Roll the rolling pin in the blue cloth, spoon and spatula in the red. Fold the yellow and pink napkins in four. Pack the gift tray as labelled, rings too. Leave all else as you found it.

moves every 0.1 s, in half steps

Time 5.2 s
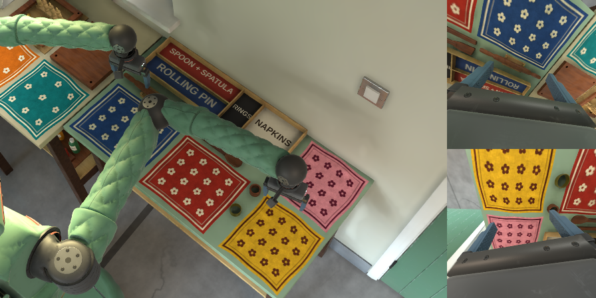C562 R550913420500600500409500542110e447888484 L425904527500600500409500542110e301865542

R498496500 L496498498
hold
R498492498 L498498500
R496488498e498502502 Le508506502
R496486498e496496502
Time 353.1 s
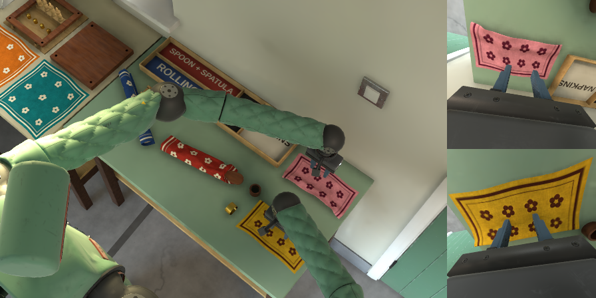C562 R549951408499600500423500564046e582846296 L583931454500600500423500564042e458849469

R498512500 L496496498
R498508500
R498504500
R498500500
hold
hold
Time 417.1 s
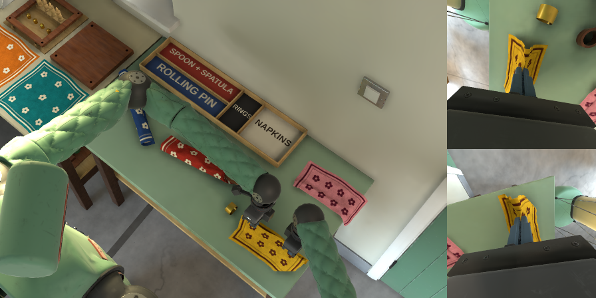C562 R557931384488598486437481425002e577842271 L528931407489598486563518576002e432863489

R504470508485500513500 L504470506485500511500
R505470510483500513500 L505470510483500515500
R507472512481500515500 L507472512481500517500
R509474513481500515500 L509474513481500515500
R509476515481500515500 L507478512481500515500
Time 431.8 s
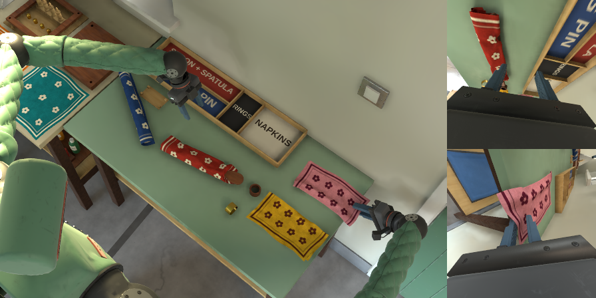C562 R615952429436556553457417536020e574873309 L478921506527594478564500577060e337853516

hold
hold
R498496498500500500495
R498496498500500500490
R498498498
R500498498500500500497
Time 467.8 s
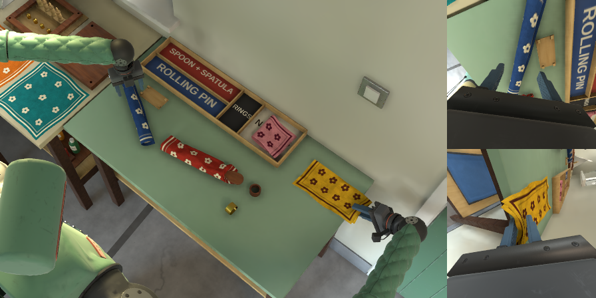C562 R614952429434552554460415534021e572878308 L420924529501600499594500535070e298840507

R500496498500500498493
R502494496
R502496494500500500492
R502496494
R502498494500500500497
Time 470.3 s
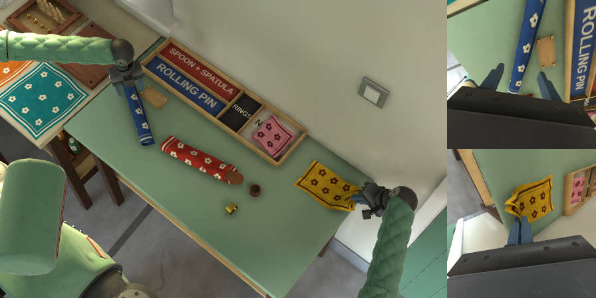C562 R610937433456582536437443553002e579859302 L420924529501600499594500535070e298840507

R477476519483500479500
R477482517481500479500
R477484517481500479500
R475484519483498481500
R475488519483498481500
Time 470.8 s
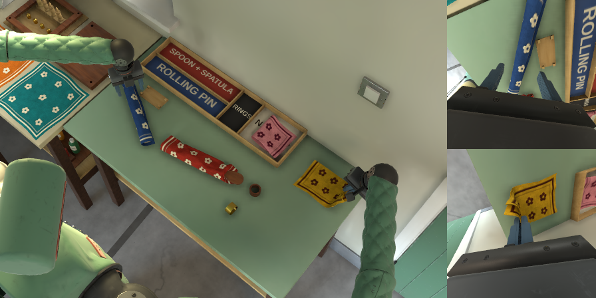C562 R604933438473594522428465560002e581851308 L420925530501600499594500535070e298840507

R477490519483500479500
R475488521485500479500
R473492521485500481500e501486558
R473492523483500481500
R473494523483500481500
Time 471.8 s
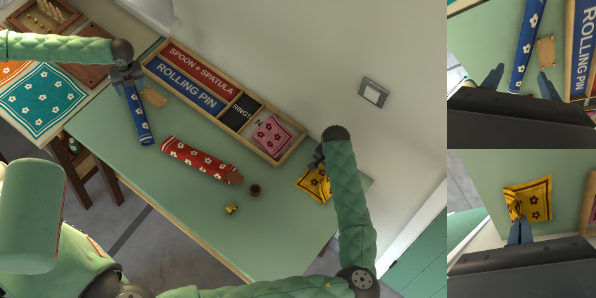C562 R589931452507600493423510564002e580844332 L420925530501600499594500535070e298840507

R483496515493500490500
hold
hold
hold
R500498498
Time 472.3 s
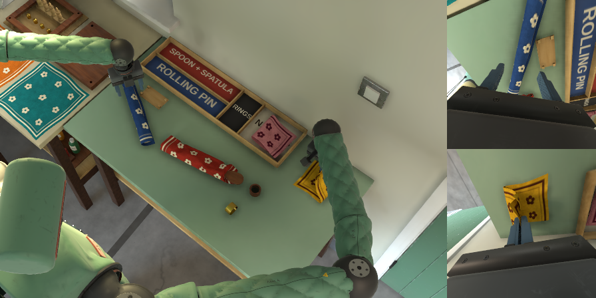C562 R587931454512599490424515563002e580842336 L420924529501600499594500535070e298840507

hold
R500500500
hold
hold
hold
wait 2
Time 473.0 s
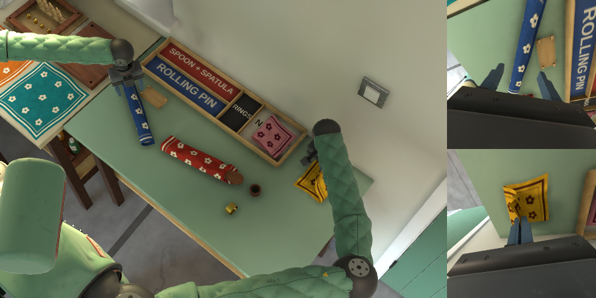C562 R587931454512599490424515563002e580843337 L420925530501600499594500535070e298840507

hold
R487498511496500494500
R476498527491500489500
R470498532487500485500
R470498532489500485500
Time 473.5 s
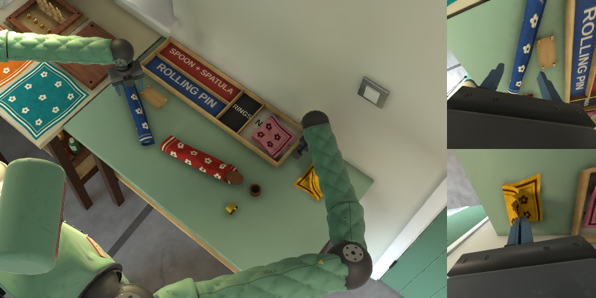C562 R582932460520597483426526562002e577843345 L420925530501600499594500535070e298840507

R470498532489500487500
R472498531491500487500e474500573
R470498530493500490500
R470496532494500494500
R472496533494500494500
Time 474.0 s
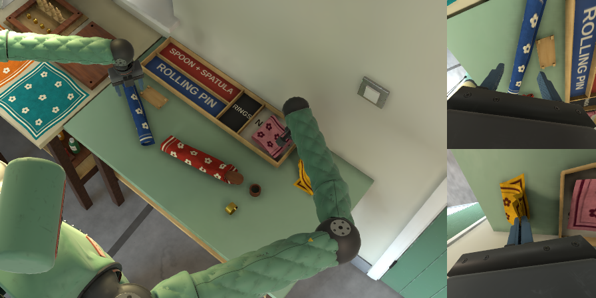C562 R574931470528593476429537559002e572842361 L420925530501600499594500535070e298840507

R474496533496500494500
R472496533496500496500
R474494535496500496500
R474494535496500494500e464504564
R470496532496498494500
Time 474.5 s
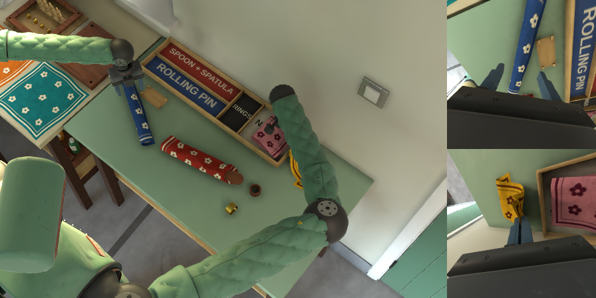C562 R567931480533590472431543558002e566842373 L420924530501600499594500535070e298840507

R468494534498498496500
R470494532498500496500
R466494534
R462494536
R462494536e461506554
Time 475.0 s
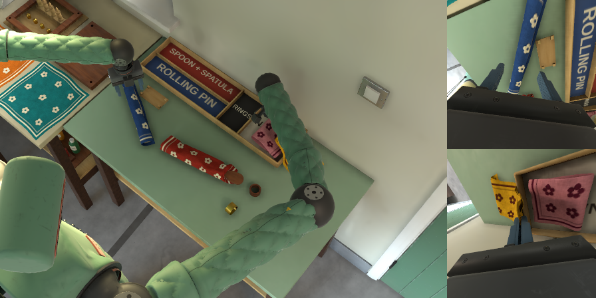C562 R557930490535589471431546557002e558844384 L420925530501600499594500535070e298840507

R460494538
R462492536
R460492534
R460492534
R462494532
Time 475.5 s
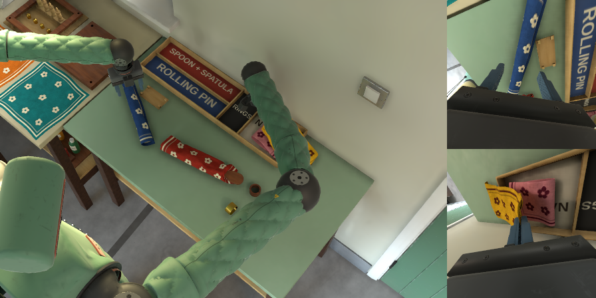C562 R546929501535589471431546557002e550844395 L420925530501600499594500535070e298840507

R462494530502500502500
R458494530504500504500e460510540
R460494530506500506500e462508538
R464492528506500506500
R471494520506500506500
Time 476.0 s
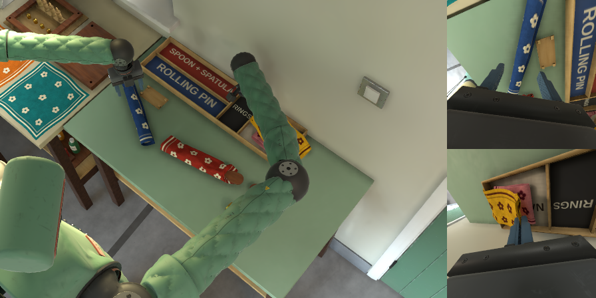C562 R536928510531592474429540558002e544845402 L420925530501600499594500535070e298840507

R481496513506500506500
R490496505
R496496500
hold
hold
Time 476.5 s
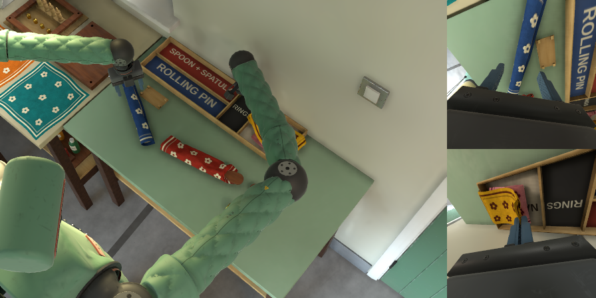C562 R534928511529593476429538559002e543845403 L420925530501600499594500535070e298840507

hold
hold
R500496494
hold
hold
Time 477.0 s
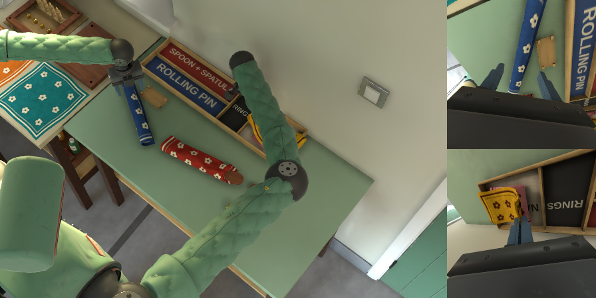C562 R534928511529593476429538559002e543845402 L420925530501600499594500535070e298840507

hold
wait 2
R496496500502500502500
R490496505
R483496509502500502500
R477494515502500502500
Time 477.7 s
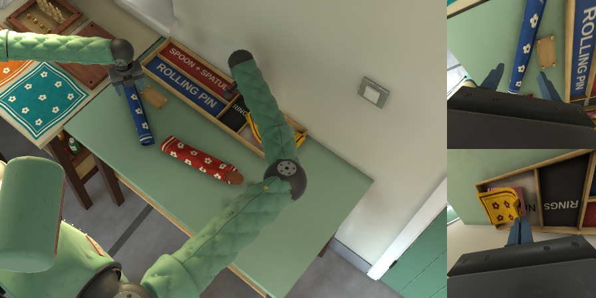C562 R532928512527593477428536559002e542846403 L420925530501600499594500535070e298840507

R475494517504500502500
R473496519504500504500
R475496517504500504500e466508530
R475496515
R483494511504500502500
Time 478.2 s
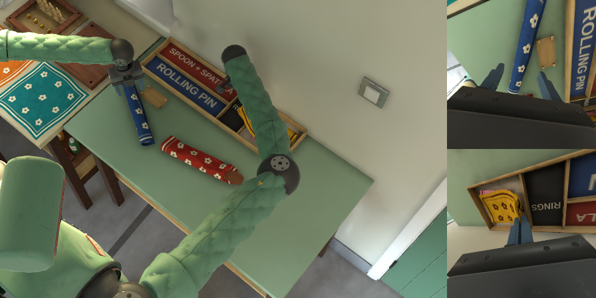C562 R525927518525595479427533560002e538846407 L420925530501600499594500535070e298840507

R490496505
R496496502502500502500
hold
hold
hold
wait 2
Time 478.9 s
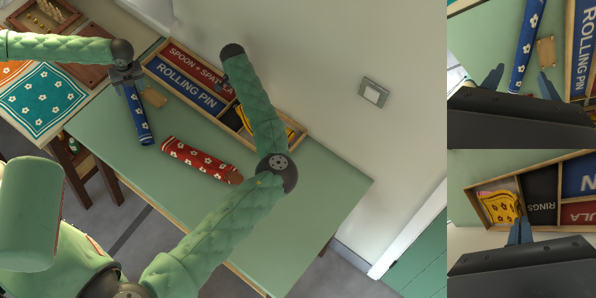C562 R523927519524595480427531561002e537847408 L420925530501600499594499535070e298840507

R504494492506500506500
R511492489511500513500
R519490481515500519500
R523490475515500521500
R532490472517500521500
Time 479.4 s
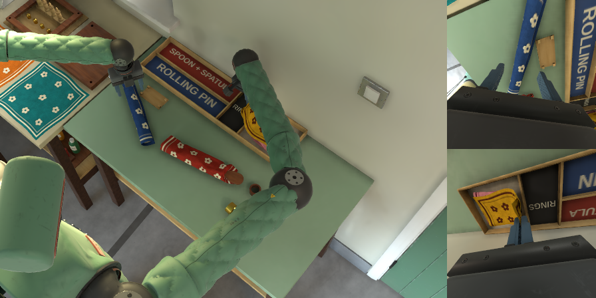C562 R528926515510599491424513563002e546849398 L420924530501600499594499535070e298840507

R532490470519500521500e541518446
R530488470519500521500
R532488472519500521500
R527496475517500521500
R527502475515500519500
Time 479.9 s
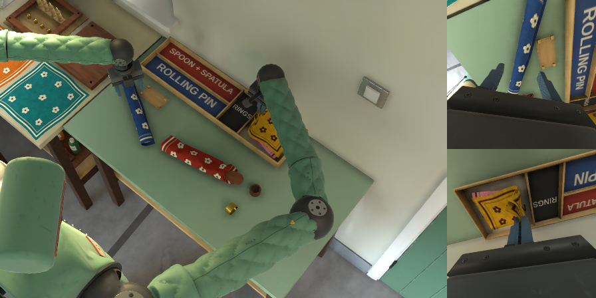C562 R536924508491599508423488563002e559853380 L420924530501600499594499535070e298840507

R525504477515500519500
R525508477515502519500
R525510477515502517500
R523512477515500517500
R521514477515500519500e504534468
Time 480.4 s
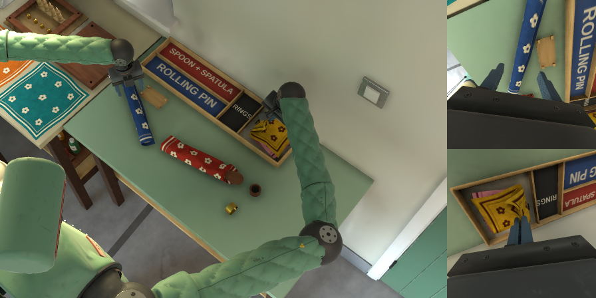C562 R543928503474594521428467561002e565862366 L420925530501600499594499535070e298840507

R521516479515500517500e502532472
R525520477515500517500
R525524477515500519500
R525530475515500519500
R523530477515500517500
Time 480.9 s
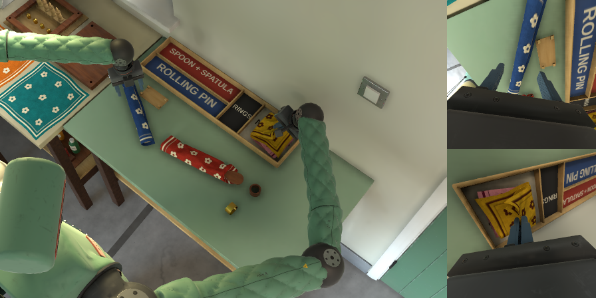C562 R550935497459585533435447555002e567871354 L420925530501600499594500535070e298840507

R519526481515500517500
R511516489513500513500
R504508492508500506500
hold
hold
hold
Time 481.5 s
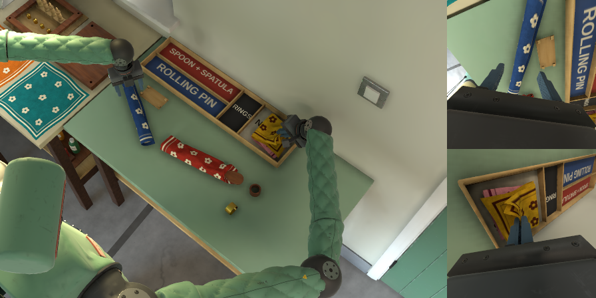C562 R552939495453579539439439550002e566878348 L420925530501600499594499535070e298840507

hold
R502502496502500502500
R504508494504500504500
R507516490504500506500
R509520488506500506500
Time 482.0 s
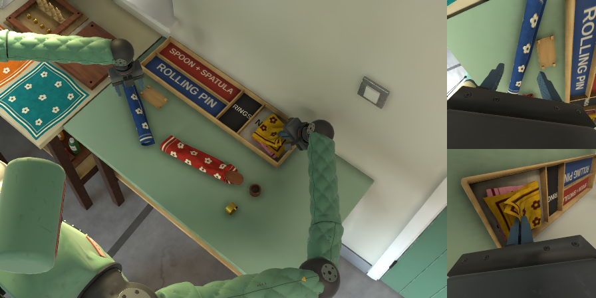C562 R553942494450576541441435549002e565880347 L420925530501600499594500535070e298840507

R509524488506500506500e488520507
R509524488506500506500
R507516490506500504500
R504512492504500504500
hold
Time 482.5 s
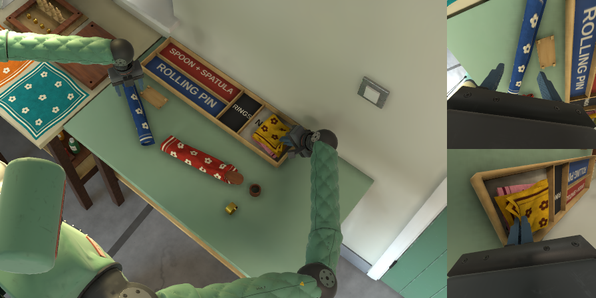C562 R555947492446572544445431546002e564884345 L420925530501600499594500535070e298840507

hold
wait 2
R498496498500500500510
R498496498500500500508
R498494500
R496492502502500500503
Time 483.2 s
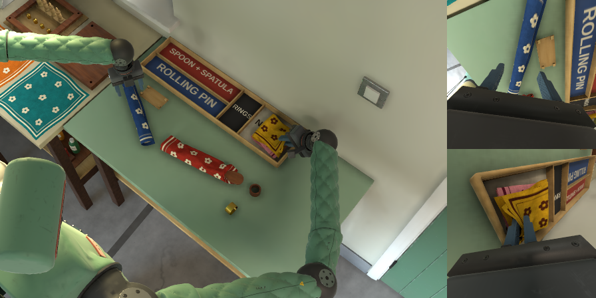C562 R555947493446572544445431546010e564884345 L420925530501600499594500535070e298840507

R496492502
R498492498500500500506
R500490496494500496500
R502488494491500489500
R506484492489500485500
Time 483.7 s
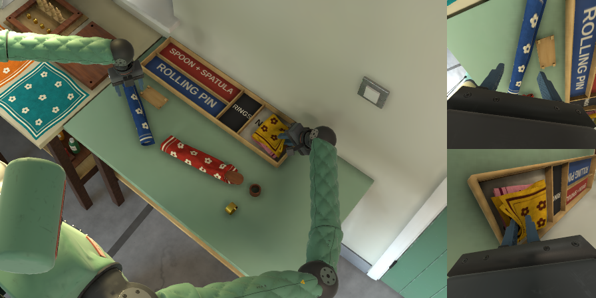C562 R555945493449575541442434548017e565882346 L420925530501600499594500535070e298840507

R511484489487500483503
R513482489487500483500
R511482487487500483505
R513478487487500485500
R513474485489500487505
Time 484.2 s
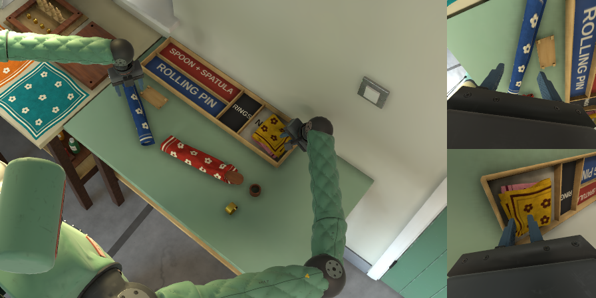C562 R558941490462587531433450555025e568873347 L420925530501600499594500535070e298840507

R513472481489500487500e507468516
R515470477489500487505
R513470481491500487500
R511474481491500489505
R509478484491500489500
